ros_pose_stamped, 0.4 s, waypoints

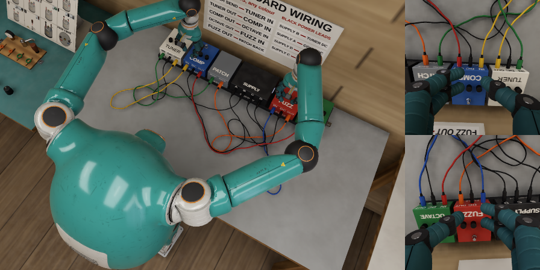R 573 -329 1026, 0 0 -100, 1 100 0, 22, tips 0 -20 145, 12 19 146, -12 19 146. L 573 89 1029, 1 1 -100, 0 100 1, 22, tips 0 20 146, 12 -19 147, -12 -19 146. Base. Camera -140 -320 2087, 37 16 -91, 49 -87 4
right_pose: {position: {x: 0.5727, y: -0.3287, z: 1.0256}, orientation: {x: -0.004, y: -1.000, z: 0.001, w: 0.001}}
right_gripper: {position: 0.0222}
right_thumb: {thumb_x: 0.0000, thumb_y: -0.0203, thumb_z: 0.1454}
right_index: {index_x: 0.0115, index_y: 0.0190, index_z: 0.1464}
right_middle: {middle_x: -0.0115, middle_y: 0.0190, middle_z: 0.1465}
left_pose: {position: {x: 0.5726, y: 0.0891, z: 1.0286}, orientation: {x: -0.001, y: 1.000, z: 0.003, w: 0.003}}
left_gripper: {position: 0.0219}
left_thumb: {thumb_x: 0.0000, thumb_y: 0.0200, thumb_z: 0.1456}
left_index: {index_x: 0.0115, index_y: -0.0192, index_z: 0.1467}
left_middle: {middle_x: -0.0115, middle_y: -0.0187, middle_z: 0.1465}
base: {forward: 0.0000, left: 0.0000, turn_left: 0.000}

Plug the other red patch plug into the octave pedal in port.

finished: true
